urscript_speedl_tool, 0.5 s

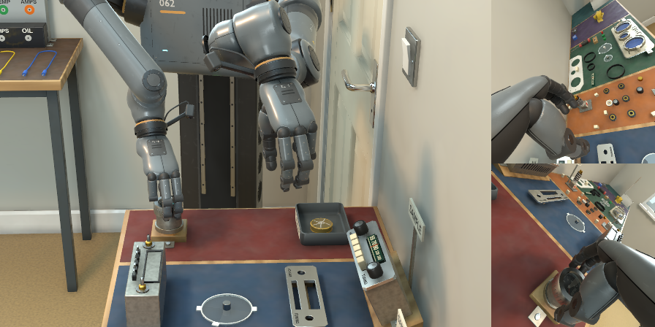R -154 762 1446, 0 100 0, 27 0 -96, 66, tips 17 6 124, 27 87 125, 6 88 125, -13 41 66. L 55 534 1121, 0 100 0, -40 0 92, 54, tips 16 -12 124, 27 -82 124, 6 -82 124, -13 -40 67. Camera 1631, 0 42 91, 100 0 0

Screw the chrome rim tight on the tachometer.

speedl(in_tool([0.000, 0.000, 0.000, 0.00, 0.00, 0.01]), a=5) # right
rq_move(111) # right
set_thumb([0.000, 0.011, 0.000]) # right
set_index([-0.001, -0.014, 0.000]) # right
set_middle([0.000, -0.016, 0.000]) # right
set_ring([0.000, 0.000, 0.000]) # right
speedl(in_tool([0.000, 0.000, 0.000, 0.00, 0.00, 0.00]), a=5) # left
rq_move(113) # left
set_thumb([0.000, 0.000, 0.000]) # left
set_index([0.000, 0.000, 0.000]) # left
set_middle([0.000, 0.000, 0.000]) # left
set_ring([0.000, 0.000, 0.000]) # left
